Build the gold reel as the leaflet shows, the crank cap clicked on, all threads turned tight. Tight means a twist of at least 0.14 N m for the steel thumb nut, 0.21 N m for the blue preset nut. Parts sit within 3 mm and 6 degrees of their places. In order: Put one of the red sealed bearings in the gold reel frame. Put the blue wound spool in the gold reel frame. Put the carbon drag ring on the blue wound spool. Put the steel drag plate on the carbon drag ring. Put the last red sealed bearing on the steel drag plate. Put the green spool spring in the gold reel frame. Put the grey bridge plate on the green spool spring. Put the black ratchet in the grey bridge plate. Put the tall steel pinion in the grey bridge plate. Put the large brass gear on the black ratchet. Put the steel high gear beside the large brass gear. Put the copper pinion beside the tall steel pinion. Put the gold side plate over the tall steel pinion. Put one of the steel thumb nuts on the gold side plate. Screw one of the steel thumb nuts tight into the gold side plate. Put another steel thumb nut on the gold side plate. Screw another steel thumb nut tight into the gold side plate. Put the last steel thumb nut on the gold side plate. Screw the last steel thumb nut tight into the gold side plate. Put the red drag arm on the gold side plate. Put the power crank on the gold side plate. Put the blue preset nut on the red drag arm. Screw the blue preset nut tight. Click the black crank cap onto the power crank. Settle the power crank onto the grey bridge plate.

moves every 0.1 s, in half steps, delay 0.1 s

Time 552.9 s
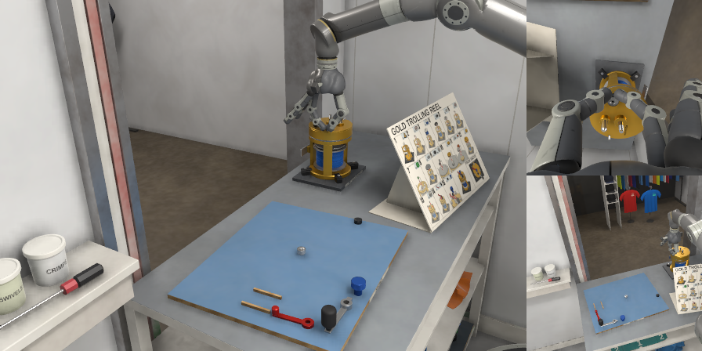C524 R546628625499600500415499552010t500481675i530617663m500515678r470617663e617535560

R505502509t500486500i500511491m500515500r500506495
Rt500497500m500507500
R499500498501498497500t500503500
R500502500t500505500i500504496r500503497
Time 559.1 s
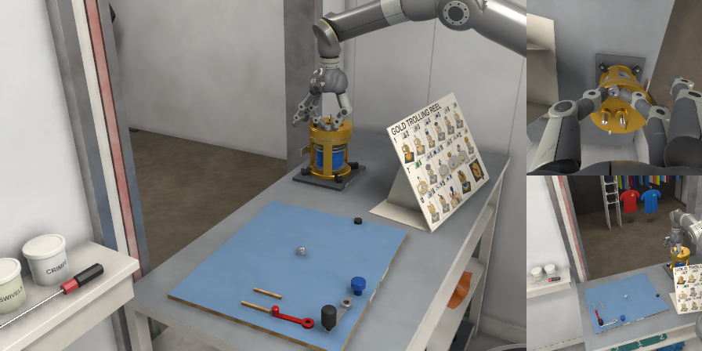C524 R548628628500600501414500552018t500477676i530599675m500519678r470595677e617535560

Rt500496500i500513493m500506500r500515492
R501500502t500495500i500516490m500505501r500519489
R501498502t500498501i500515490r500519489
R503486501i500510492r500516489
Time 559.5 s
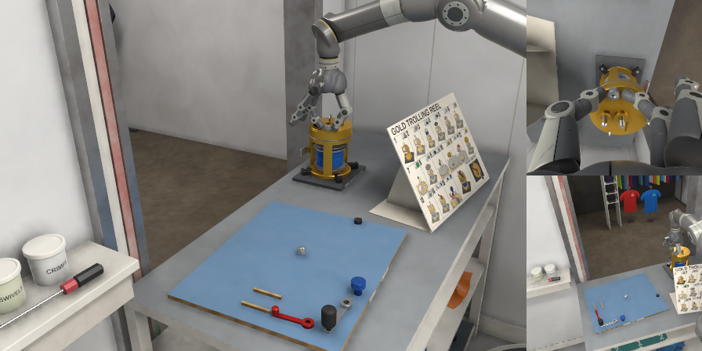C524 R548628627500600500414500552027t500473675i530610669m500524677r470606671e617536560

R500478496i500510492r500511491
R489488467i500508494r500507494
R479506433500498500500r500504496
R471522405i500502498
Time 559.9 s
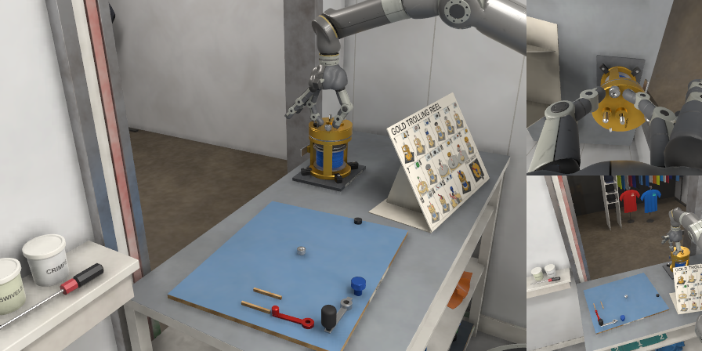C524 R547625625500600500414500552029t500473676i530623659m500525678r470622659e617533558

R470532392e482480434
R468534388i500502498e481486432
R468536388500498500500i500503497e484490438
R467536387e486494441
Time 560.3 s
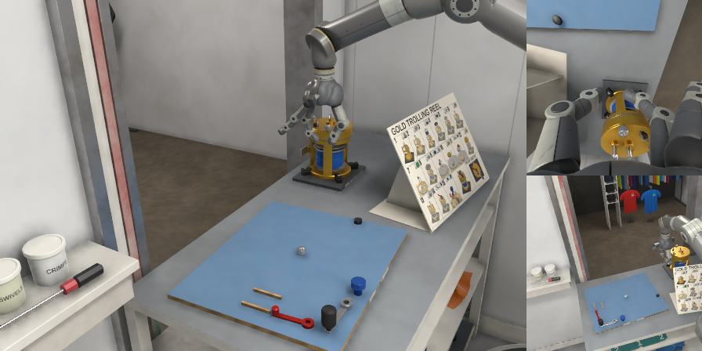C524 R541631602500600500414500551029t500473676i530622659m500525678r470624657e614529545

R467536387e484500442
R467536387499498498500e485506444
R467536387i500504496e485510444
R468536388e485514444
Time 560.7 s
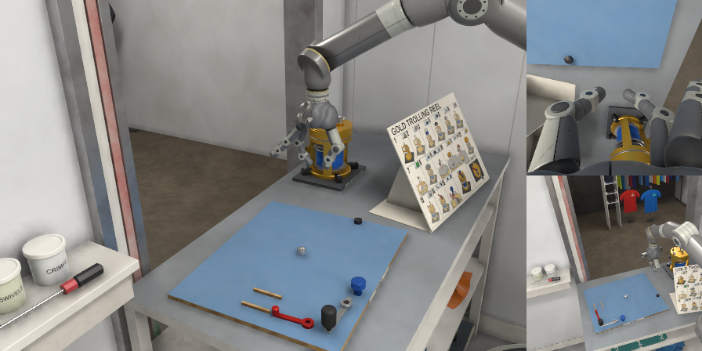C524 R534640577500600500413500550029t500473676i530622659m500525678r470624657e611529532

R468536388498498501500
R468538388
R468536388
R467536387501498502500
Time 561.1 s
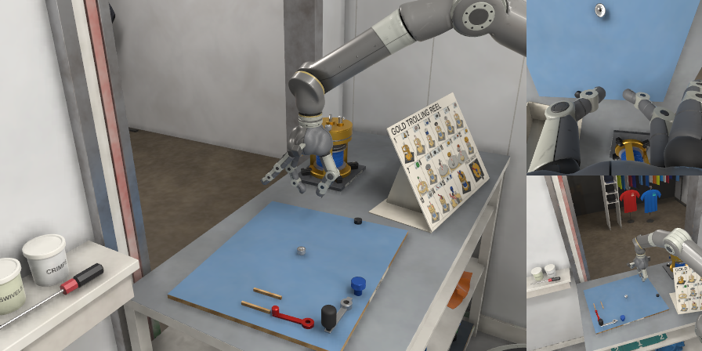C524 R527648552501600500413501549029t500473676i530622659m500525678r470624657e608532520

R468536388
R471532401
R477528418
R485526448
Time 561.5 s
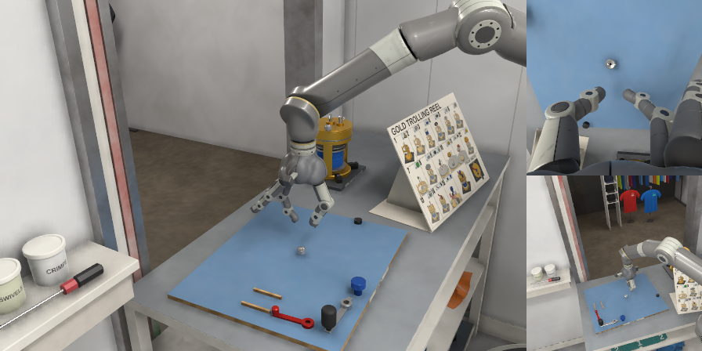C524 R521656528500600500412500548029t500473676i530622659m500525678r470624657e606539508

R494522478
R499514494
R500504500498498501500
hold
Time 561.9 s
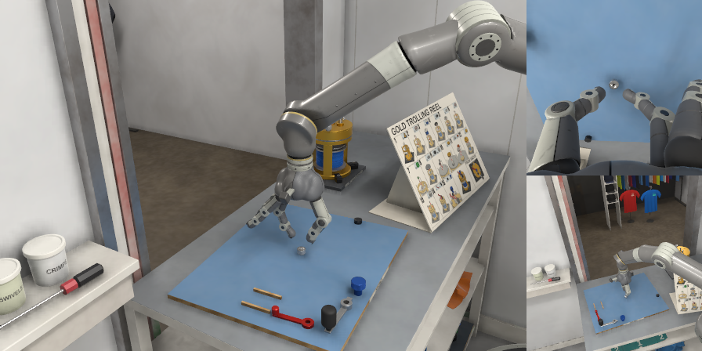C524 R519660520500600500413500548029t500473676i530622659m500525678r470624657e604544505

R501498502500500500500
R500500500t500499500m500501500
R500510500
R500524500
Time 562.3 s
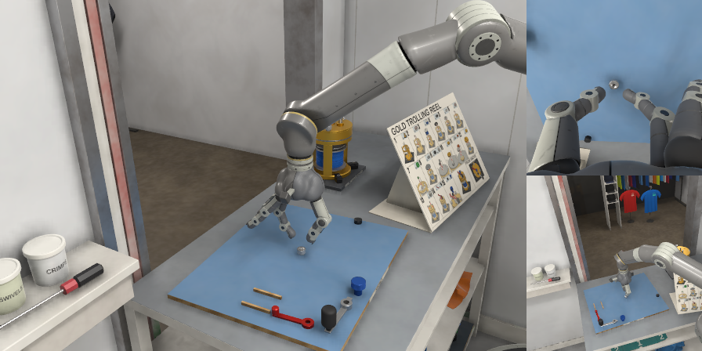C524 R519660520500600500412500548029t500473676i530622659m500525678r470624657e604543505

R498534501
R500538500
R503534501
R501524502
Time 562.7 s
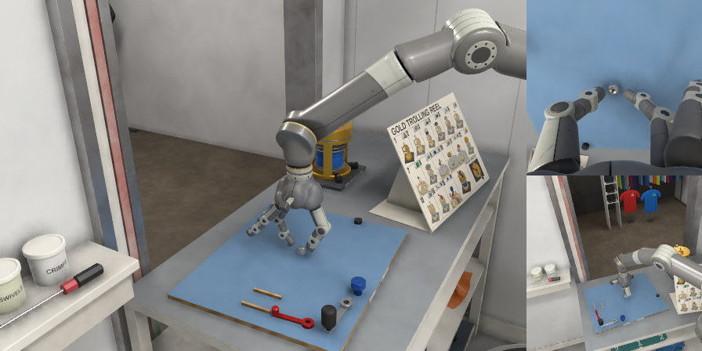C524 R519667520500600500412500548031t500472676i530622659m500526678r470624657e603548506

R500512500
R500504500
hold
hold
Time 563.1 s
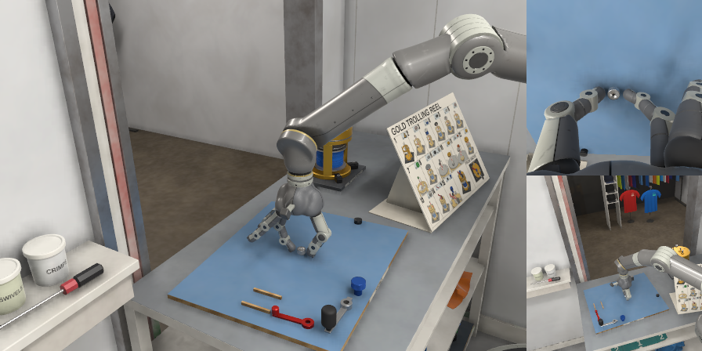C524 R519670520500600500412500548031t500472676i530622659m500526678r470624657e602550506

Rt500505500i500503498m500495500
hold
Rt500505500
Rt500505500m500495500
Rt500505500m500495500
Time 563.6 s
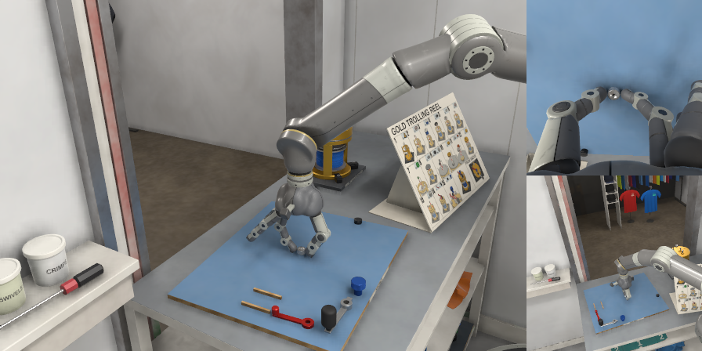C524 R519670520500600500412500548023t500475676i530624657m500522678r470624657e602550506

Rt500506500m500495500
Rt500503499m500497499
Rt500507497i500495504m500489496r500496504
Rt500512495i500493506m500482492r500493506
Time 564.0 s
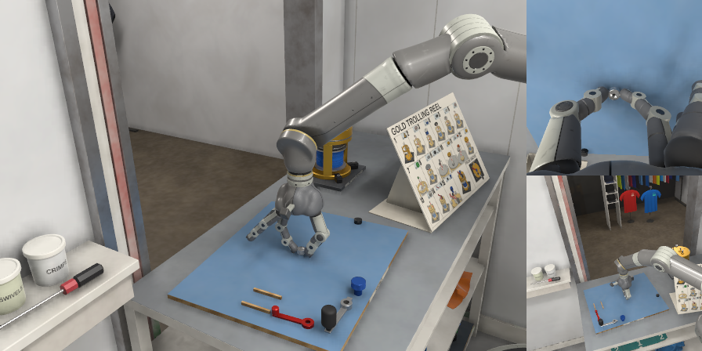C524 R519670520500600500412500548018t500478677i530625657m500519679r470624657e602550506

Rt500513494i500492506m500480491r500492506
R500498500t500514495i500492506m500479492r500492506
R500490500t500513495i500492506m500480492r500492506
R500482500i500492505r500492505e505490492
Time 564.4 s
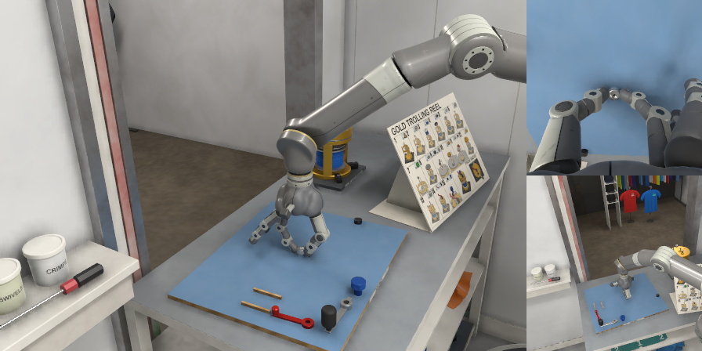C524 R519670520500600500412500548015t500479675i530616664m500518678r470616664e602550506

R501474502i500492505r500492505e505486492
R500472500i500492505r500492505
R500472500i500492505r500492505
R502482499i500492504r500492505
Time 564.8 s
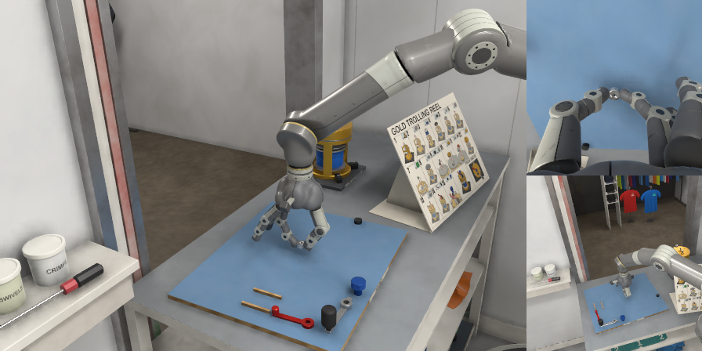C524 R519665520500600500412500548015t500480675i530606670m500518678r470606670e603547505

R500492500i500491504m500479491r500492504
hold
hold
hold
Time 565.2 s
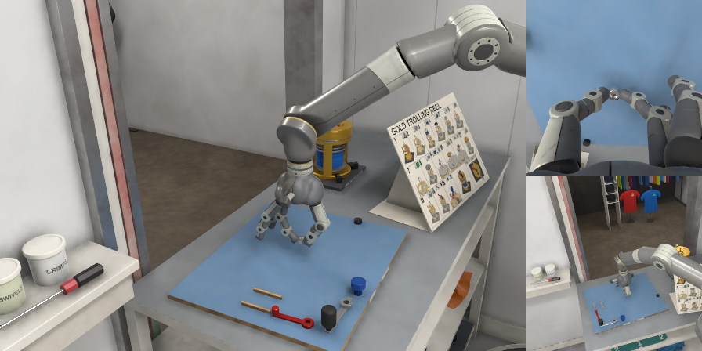C524 R519663520500600500412500548015t500480675i530596675m500518678r470597676e604545505

R500486500
R501468502
R505442509
R513424522
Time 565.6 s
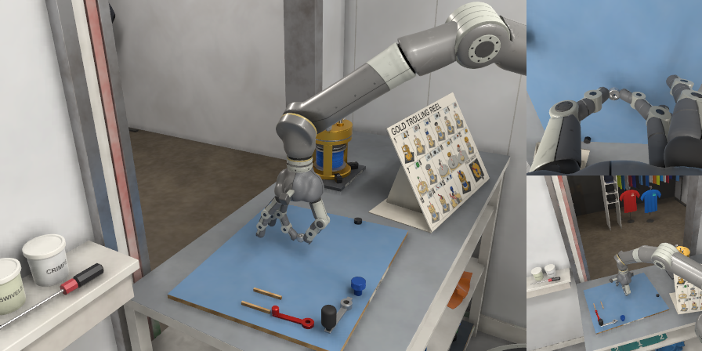C524 R519660521500600500412500548015t500480675i530595676m500518678r470596676e604543505

R528418546
R542422570
R553438589
R560454600499502498500
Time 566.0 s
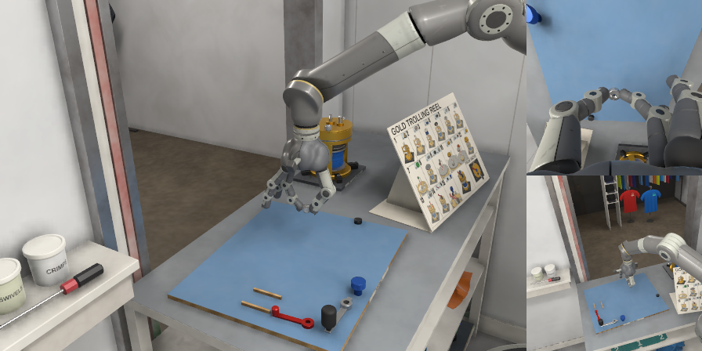C524 R524643530499600500412499548015t500480675i530595676m500518678r470596676e610529509

R559462602e528456539
R559462602e527462537
R557462603
R555464607502502499500
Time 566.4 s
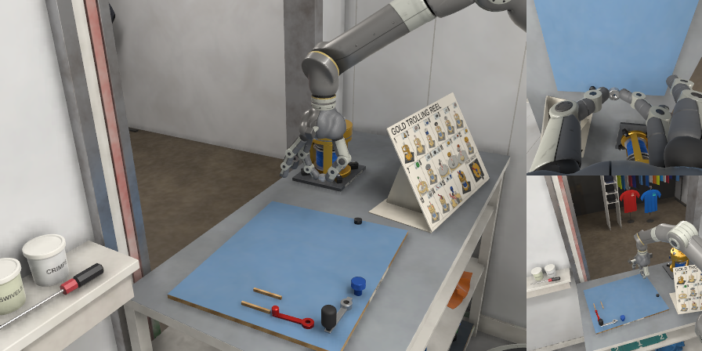C524 R537633552499600499413500549015t500480675i530595676m500518678r470596676e617518518

R551466609
R549468608
R543470612
R540472614499502498500
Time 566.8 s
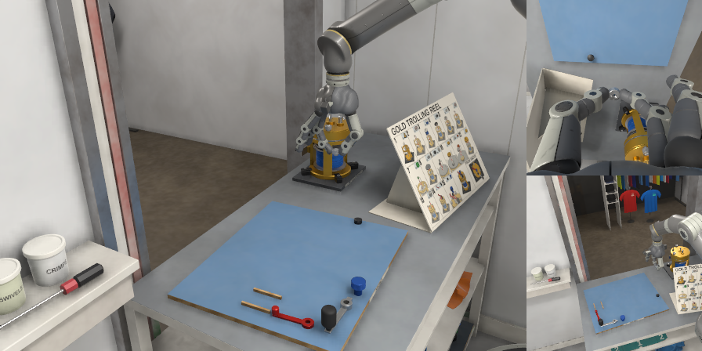C524 R548626577500600500413500549015t500480675i530595676m500518678r470596676e623513529

R537474616
R535476617
R529478618502502499500e499524557
R525478620e497532560
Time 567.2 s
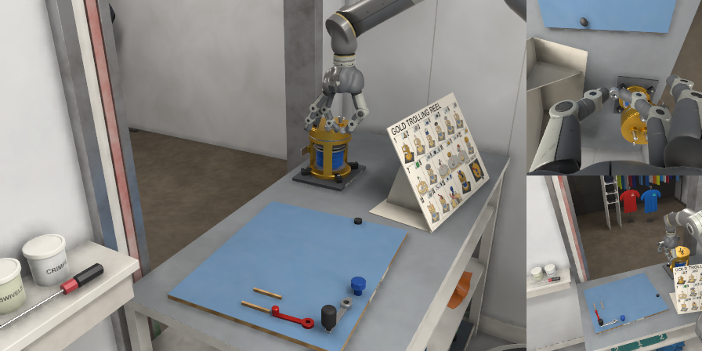C524 R556620602500600499413501550015t500480675i530595676m500518678r470596676e625514542

R521482618e499538568
R523482619501502502500e500544574
R524482621
R521486618
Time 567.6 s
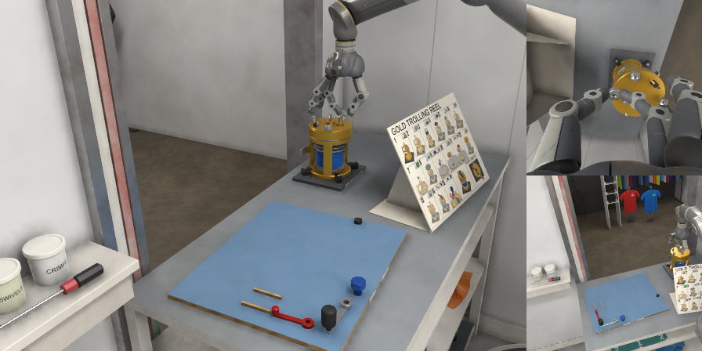C524 R561615629501600500414501551015t500480675i530595676m500518678r470596676e624523557

R515512596
R512538570
R505542536
R502530511
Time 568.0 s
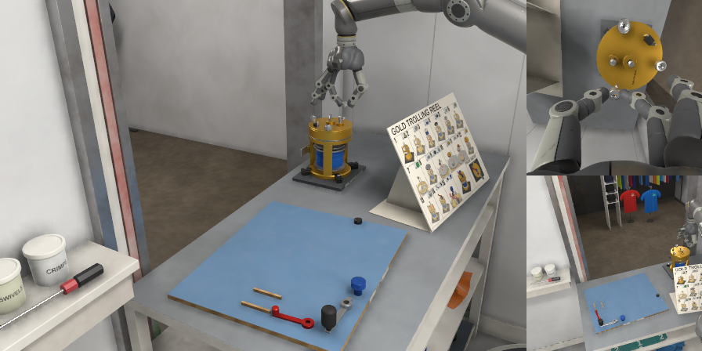C524 R564618650500600500414501551015t500480675i530595676m500518678r470596676e625537573

R499514498
R499504498
hold
hold
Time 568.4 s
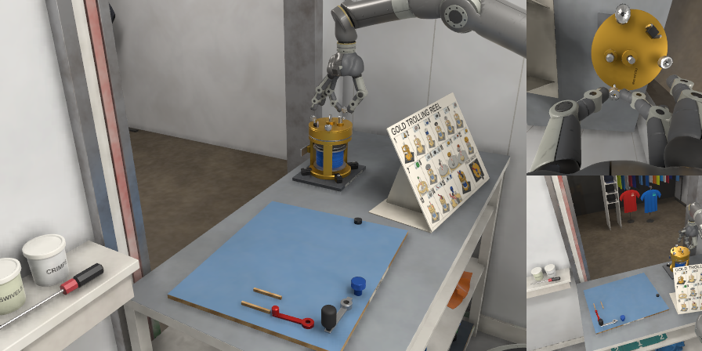C524 R564622652500600500414500551015t500480675i530595676m500518678r470596676e624539574

hold
hold
R499506498
R499514498
R499518498
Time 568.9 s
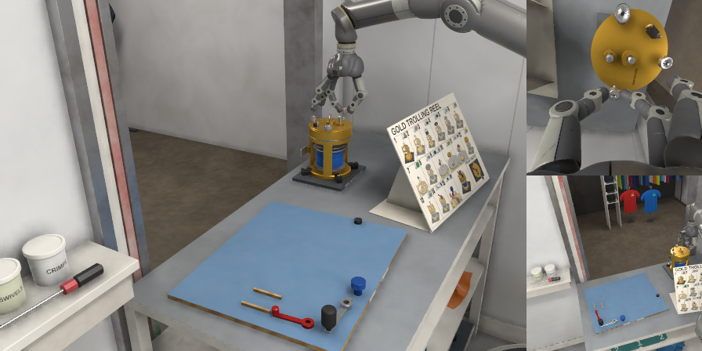C524 R564623651500600500414500551015t500480675i530595676m500518678r470596676e624539574

R500518500
R500516500
R500514500
R500510500
